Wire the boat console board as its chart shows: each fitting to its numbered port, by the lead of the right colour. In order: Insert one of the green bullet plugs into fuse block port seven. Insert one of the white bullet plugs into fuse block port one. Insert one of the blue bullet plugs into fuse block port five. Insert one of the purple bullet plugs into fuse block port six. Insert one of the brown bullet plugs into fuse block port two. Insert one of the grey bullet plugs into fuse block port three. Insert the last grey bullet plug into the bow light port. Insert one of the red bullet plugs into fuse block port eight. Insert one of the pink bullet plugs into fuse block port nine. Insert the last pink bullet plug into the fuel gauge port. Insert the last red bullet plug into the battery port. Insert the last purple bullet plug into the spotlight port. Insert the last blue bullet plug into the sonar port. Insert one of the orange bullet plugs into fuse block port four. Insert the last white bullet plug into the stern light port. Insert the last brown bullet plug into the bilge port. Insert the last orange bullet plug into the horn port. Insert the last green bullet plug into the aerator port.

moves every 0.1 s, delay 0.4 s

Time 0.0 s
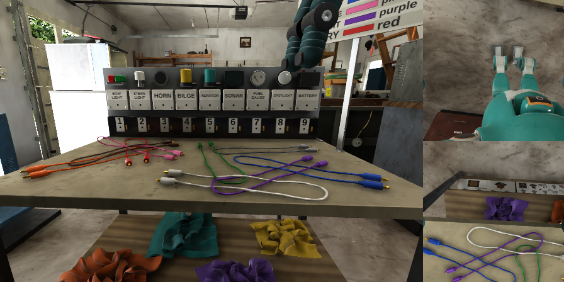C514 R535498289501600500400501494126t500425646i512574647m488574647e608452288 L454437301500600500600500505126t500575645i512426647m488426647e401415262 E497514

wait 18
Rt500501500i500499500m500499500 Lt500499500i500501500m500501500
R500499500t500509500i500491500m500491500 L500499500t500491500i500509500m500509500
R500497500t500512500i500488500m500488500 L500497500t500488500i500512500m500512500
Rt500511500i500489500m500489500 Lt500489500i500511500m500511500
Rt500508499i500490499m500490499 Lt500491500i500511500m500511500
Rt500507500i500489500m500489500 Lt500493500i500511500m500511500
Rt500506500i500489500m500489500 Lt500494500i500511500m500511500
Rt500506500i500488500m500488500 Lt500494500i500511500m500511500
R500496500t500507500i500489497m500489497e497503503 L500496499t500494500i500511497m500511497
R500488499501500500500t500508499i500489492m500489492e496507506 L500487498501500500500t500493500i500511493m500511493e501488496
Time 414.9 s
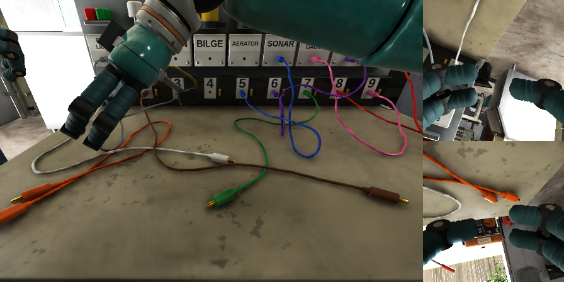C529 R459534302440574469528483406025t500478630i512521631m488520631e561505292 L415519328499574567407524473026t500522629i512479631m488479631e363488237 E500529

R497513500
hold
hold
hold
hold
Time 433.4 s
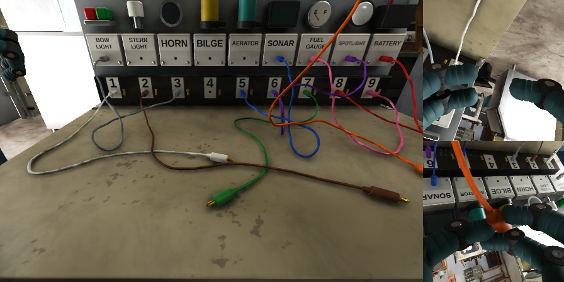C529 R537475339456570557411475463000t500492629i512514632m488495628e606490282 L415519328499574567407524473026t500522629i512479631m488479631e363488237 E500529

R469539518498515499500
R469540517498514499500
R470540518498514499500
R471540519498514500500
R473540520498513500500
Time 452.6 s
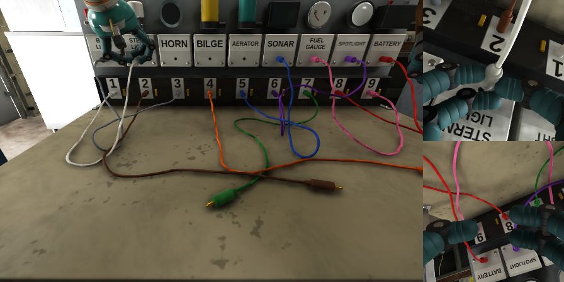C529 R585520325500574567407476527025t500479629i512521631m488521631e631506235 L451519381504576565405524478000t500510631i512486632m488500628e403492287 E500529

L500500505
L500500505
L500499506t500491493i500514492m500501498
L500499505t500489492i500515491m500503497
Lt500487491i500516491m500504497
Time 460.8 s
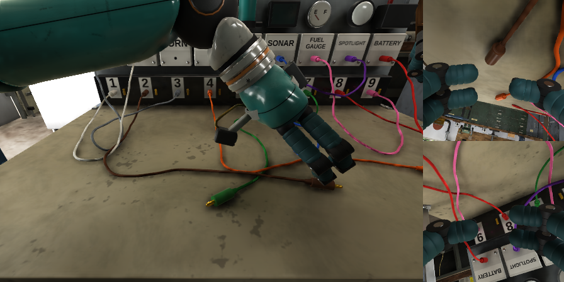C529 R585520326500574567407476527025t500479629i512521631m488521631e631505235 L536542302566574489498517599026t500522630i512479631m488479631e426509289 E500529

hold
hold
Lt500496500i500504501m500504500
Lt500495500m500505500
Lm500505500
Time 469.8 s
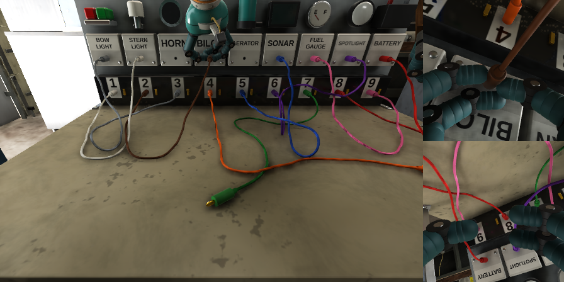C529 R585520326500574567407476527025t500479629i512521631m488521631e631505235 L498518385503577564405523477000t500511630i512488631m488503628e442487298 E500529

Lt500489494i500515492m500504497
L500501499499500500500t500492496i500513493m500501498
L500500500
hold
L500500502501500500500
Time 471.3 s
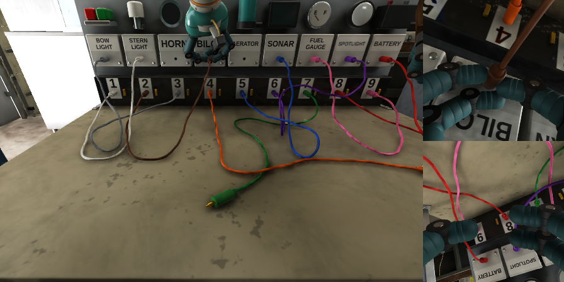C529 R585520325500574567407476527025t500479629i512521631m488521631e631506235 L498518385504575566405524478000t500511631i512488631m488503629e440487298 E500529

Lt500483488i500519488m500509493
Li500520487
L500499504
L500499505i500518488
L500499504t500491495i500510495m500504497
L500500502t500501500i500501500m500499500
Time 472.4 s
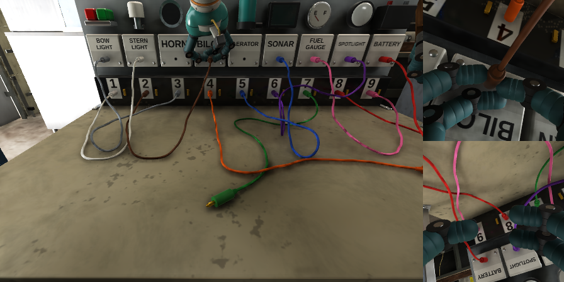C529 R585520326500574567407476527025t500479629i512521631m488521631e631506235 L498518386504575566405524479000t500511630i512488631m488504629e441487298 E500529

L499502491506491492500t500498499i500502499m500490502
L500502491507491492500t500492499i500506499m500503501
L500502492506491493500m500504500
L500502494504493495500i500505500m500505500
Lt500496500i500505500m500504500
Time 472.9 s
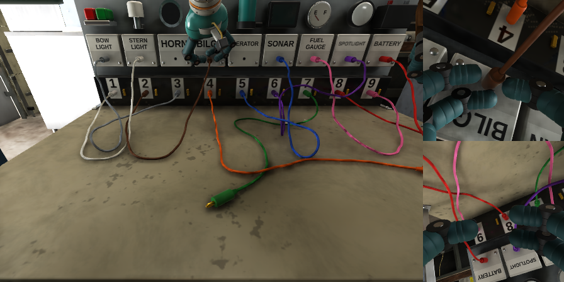C529 R585520325500574567407476527025t500479629i512521631m488521631e631506235 L498519384503571570409531473012t500516630i512482631m488493630e438490297 E500529

Lt500497500i500505500
Lt500497500i500505500m500502500
L500500502t500502500i500502500
L500500504t500494496i500505497m500505497
L500499507t500487490i500511493m500511493
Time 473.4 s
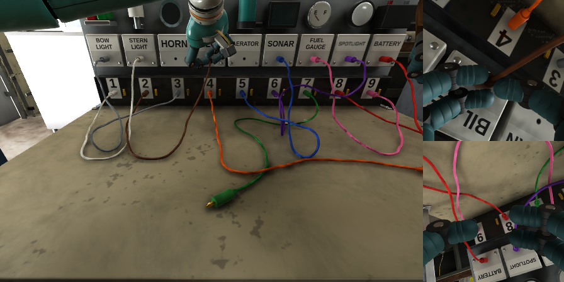C529 R585520325500574567407476527025t500479629i512521631m488521631e631506235 L498519381501565576417543465000t500508630i512488631m488494630e436496295 E500529

L500498509t500483488i500513492m500513492
L501497512t500484489
L501498513t500487492i500511494m500506496
L501499510t500490495i500508496m500503498
L501499510t500492497i500506497m500501500
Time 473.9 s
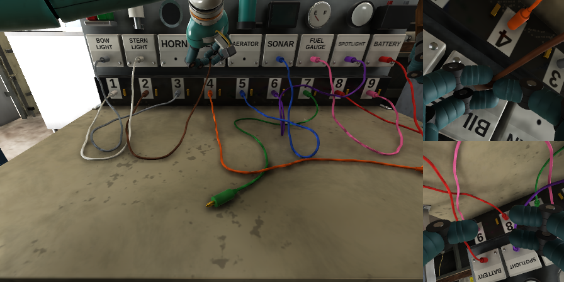C529 R585520326500574567407476527025t500479629i512521631m488521631e631506235 L497520381501565576417542464000t500508629i512491630m488499629e436495296 E500529

L501499511t500494499i500504499m500499501
Lt500496500i500502499m500498501
Lt500497501i500501500m500498502
hold
Lm500499501
L500499507t500498501i500499500m500497501
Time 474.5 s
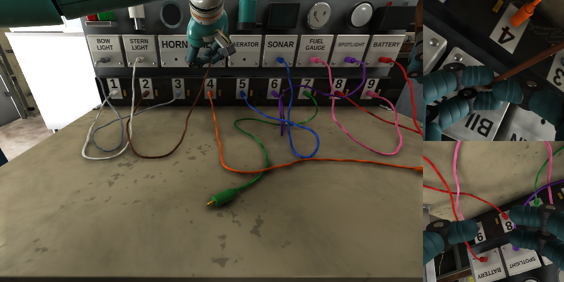C528 R585520326500574568407476527025t500479629i512521631m488521631e631506235 L498519383501565576417542464000t500508627i512492629m488501628e438495297 E500529

L500500502500500500500t500504502i500494501m500489501
L500500501499500500500t500511502i500489501m500487501
L500500501t500513503i500488501m500483501
L500495496i500489501m500486501
L500489491t500505501i500495501
L501481483500501500500m500496500
L503477475499503501500t500500499
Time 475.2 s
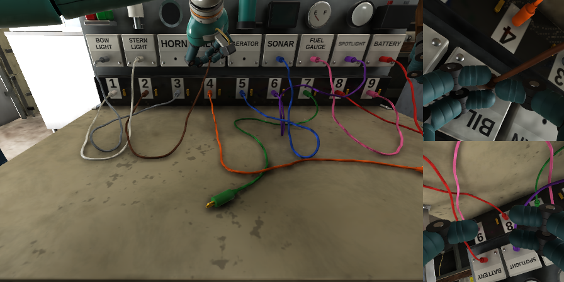C529 R585520325500574567407476527025t500479629i512521631m488521631e631506235 L498519383501566576417542465004t500512628i512489629m488493629e437495296 E500529

L507479467497507503500
L513485461496511505500
L517495456496514506500e493497500
L518504454496515507500
L517511455496514507500
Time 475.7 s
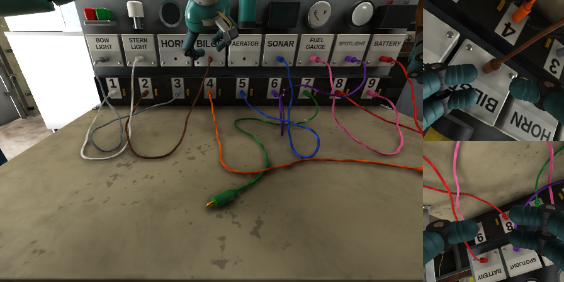C529 R585520325500574567407476527025t500479629i512521631m488521631e631506235 L498512375502566575416542466026t500522630i512479631m488479630e434493296 E500529

L517515457496513506500
L515513463497511505500
L513511469497508504500
L509508479498505502500
hold
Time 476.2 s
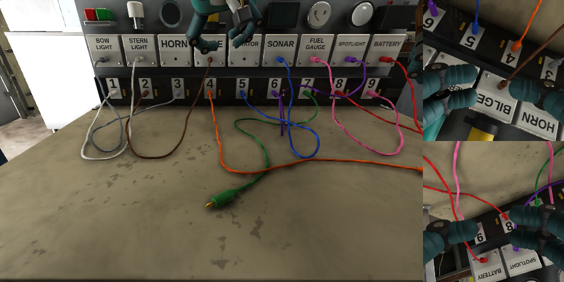C529 R585521325500574567407476527025t500479629i512521631m488521631e631506235 L507510352512571569406530486025t500521629i512479631m488479630e431493296 E500529

L500501499
hold
hold
B500498500
B500493500
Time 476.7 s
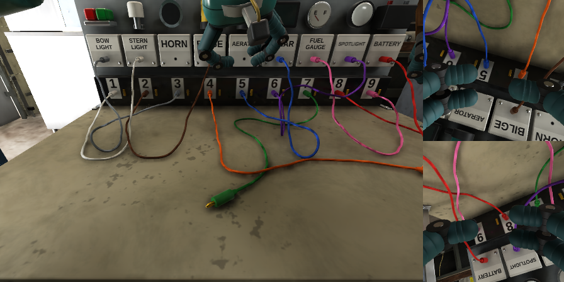C529 R585521325500574567407476527025t500479629i512521631m488521631e631506235 L512515338517574565403524497025t500521629i512479631m488479630e432496295 E500529

B500487500
B501481500
B501475500
B501470500
B501468500
B501466500
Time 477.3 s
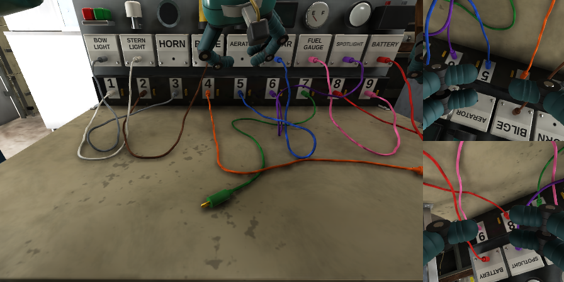C529 R585520325500574567407476527025t500479629i512521631m488521631e632506235 L512515338517575564403525497025t500521629i512479631m488479630e433496295 E500529

B501465500
B502466500
B502469500
B501471500
B500475500
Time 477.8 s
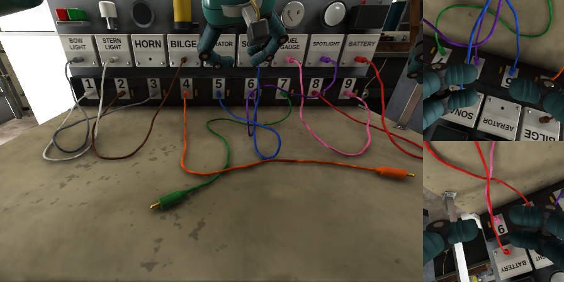C529 R585520325500574567407476527025t500479629i512521631m488521631e631506235 L512515338517575564403525497025t500521629i512479631m488479630e432496295 E500529

B500480500
B501487500
B501493500
hold
hold
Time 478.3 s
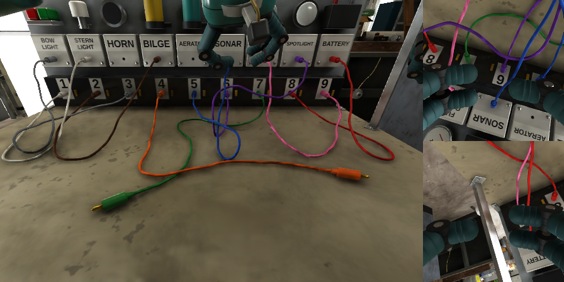C529 R585521325500574567407476527025t500479629i512521631m488521631e631506235 L512515338517575564403524497025t500521629i512479631m488479630e432496295 E500529

hold
hold
hold
L506504494500504500500
L511508488500509500500
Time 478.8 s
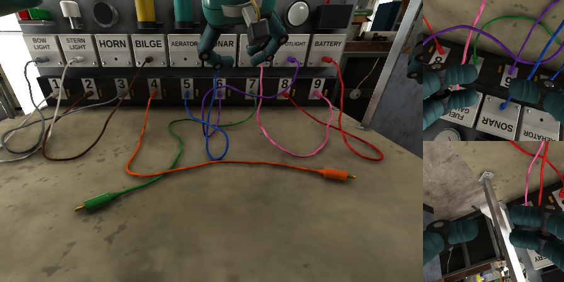C529 R585520325500574567407476527025t500479629i512521631m488521631e631506235 L512515338517575564403524497025t500521629i512479631m488479630e432496295 E500529

L513509487500514501500
L512508488500517501500
L511508489500518501500
L510508489501519501500
L510507489501519500500
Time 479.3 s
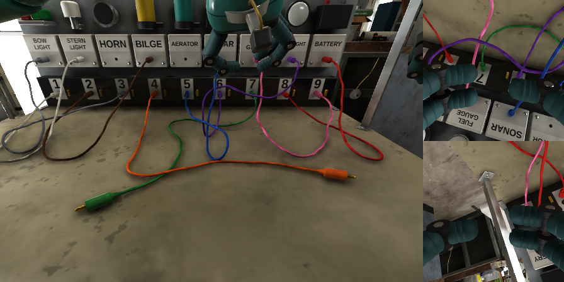C529 R585520325500574567407476527025t500479629i512521631m488521631e631506235 L515517335523575563403524506025t500521629i512479631m488479630e432498294 E500529

L510507489500519500500
L511508489500519501500
L511508490501518501500
L510507490501518500500
L510507490500519500500
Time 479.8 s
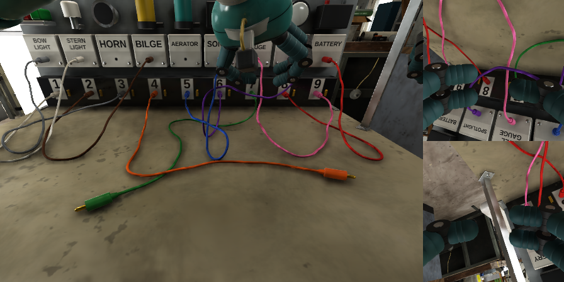C529 R585520325500574567407476527025t500479629i512521631m488521631e631506235 L522521329541574553410522539025t500521629i512479631m488479630e427499293 E500529

L511507490500519500500
L511507490501519500500
L511507490501519500500
L511508490501518500500
L511508490501518500500
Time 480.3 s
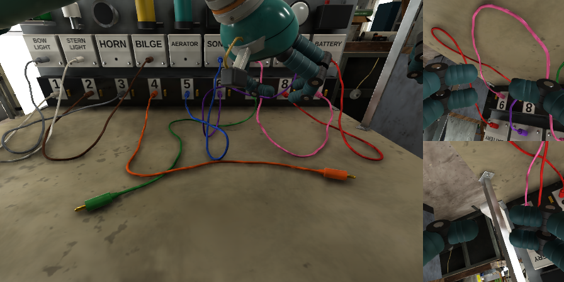C529 R585520325500574567407476527025t500479629i512521631m488521631e631506235 L528525323556575536429521567025t500521629i512479631m488479630e424500292 E500529

L511508490501519500500
L511508490501519500500
L512509490501519500500
L511509490501519500500
L511510491501519500500
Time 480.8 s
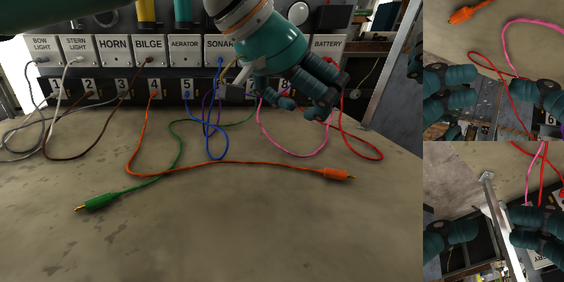C529 R585520325500574567407476527025t500479629i512521631m488521631e631506235 L534529317565574516457519588025t500521629i512479631m488479630e424499293 E500529

L511512490501518500500
L511515490501517500500
L508519493501511500500
L505521495500505500500
L502514498
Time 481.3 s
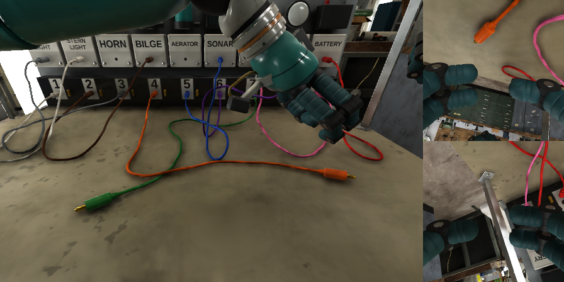C529 R585520325500574567407476527025t500479629i512521631m488521631e631506235 L541535311567574494490517598025t500521629i512479631m488479630e429499293 E500529

hold
hold
hold
hold
hold
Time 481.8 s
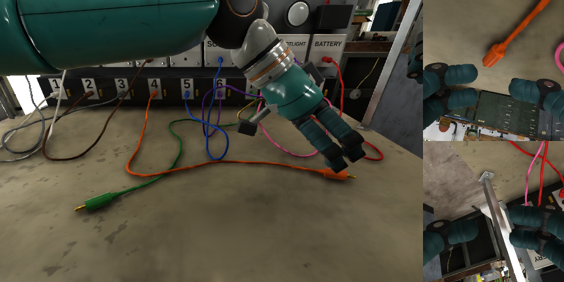C529 R585520325500574567407476527025t500479629i512521631m488521631e631506235 L544543308565574485504517598025t500521629i512479631m488479630e435503292 E500529

L499500500
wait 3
L508509497500504500500
L514517495501507500500
L513520496501505500500
L507517498500502500500
L502510499
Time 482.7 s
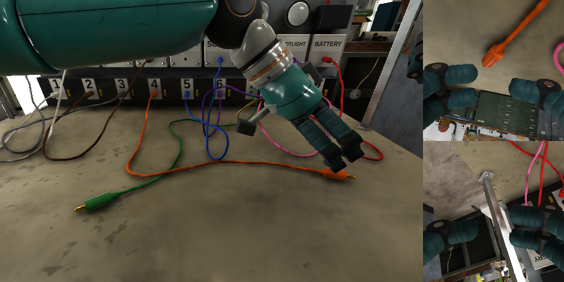C529 R585520325500574567407476527025t500479629i512521631m488521631e631506235 L544543308565574485504517599025t500521629i512479631m488479630e435503292 E500529

hold
L500503500
Lt500496500i500504500m500504500
Lt500495500m500505500
hold
